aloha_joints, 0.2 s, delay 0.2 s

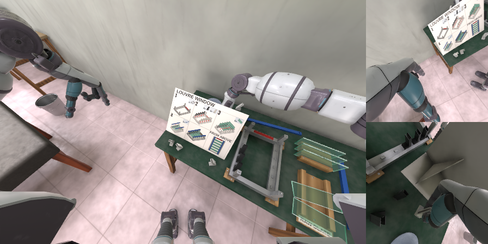R joints 78 53 -88 97 94 -65 -122, 649 -241 104, 52 10 -85, -79 45 -43, 0, tips 21 42 152, 25 69 155, 9 56 78. L joints 48 75 -26 128 85 -96 16, 445 371 365, -37 20 -91, -80 43 42, 85, tips 22 14 152, 22 -130 153, 9 -54 93. Torso joints 558. Base. Head 0 54. Camera 115 0 728, 58 0 -81, 0 -100 0
[0.839, 1.315, -0.462, 2.227, 1.489, -1.670, 0.281, 0.72, 0.022, 0.014, 0.152, 0.022, -0.130, 0.153, 0.009, -0.054, 0.093, 1.367, 0.932, -1.540, 1.695, 1.639, -1.143, -2.124, 0.00, 0.021, 0.042, 0.152, 0.025, 0.069, 0.155, 0.009, 0.056, 0.078, 0.558, 0.000, 0.000, 0.000, 0.002, 0.951]

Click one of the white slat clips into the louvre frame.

[0.838, 1.315, -0.463, 2.227, 1.487, -1.670, 0.281, 0.72, 0.021, 0.014, 0.152, 0.021, -0.129, 0.152, 0.008, -0.055, 0.093, 1.487, 0.972, -1.499, 1.772, 1.714, -1.266, -2.066, 0.00, 0.024, 0.061, 0.146, 0.028, 0.050, 0.147, 0.009, 0.056, 0.078, 0.559, 0.000, 0.000, 0.000, 0.002, 0.951]
